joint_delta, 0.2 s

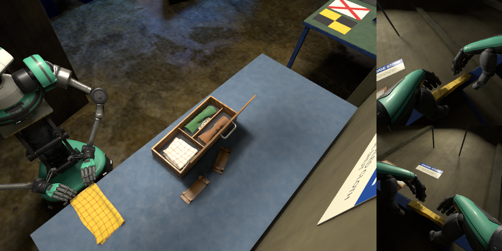R joints 71 33 -121 87 -72 -70 147, 556 -36 811, 82 42 -39, 35 18 92, 55, tips 15 12 124, 21 82 126, 4 82 125, -13 82 121, -28 84 109. L joints 60 39 -107 89 -79 -64 144, 554 54 809, 83 -39 -40, -37 17 -92, 55, tips 15 -12 124, 21 -82 125, 4 -82 126, -12 -83 122, -27 -84 110. Torso joints 239. Base. Camera 1258 85 2069, -40 41 -82, 69 72 2

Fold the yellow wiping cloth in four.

R499499501495501503502499t500500500i500500500m500500500r500499500l500499500 L500498500493499501504501t500500500i500500500r500500500l500500500 B500500500
